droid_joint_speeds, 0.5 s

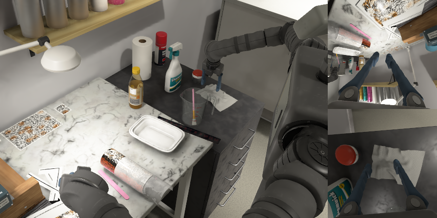R joints 22 77 -47 93 86 -85 -35, 397 -616 50, -1 -25 -97, -98 19 -4, 71. L joints 103 74 -114 105 -79 42 -61, 581 319 287, 47 -53 -71, 86 45 24, 22. Camera 201 778 1047, 23 -72 -65, -93 -35 6

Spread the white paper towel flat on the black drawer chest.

[0.01, -0.05, -0.01, -0.12, 0.17, -0.08, 0.41, 0.43, 0.00, 0.00, 0.00, 0.00, 0.00, 0.00, 0.00, 0.82]
